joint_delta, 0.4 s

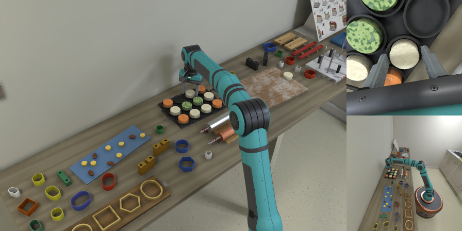R joints 42 26 76 0 78 36, 694 -575 32, 0 0 -100, 98 21 0, 57. Camera 79 742 1181, 35 -65 -67, -88 -48 0

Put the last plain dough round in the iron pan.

R506496479499525494500
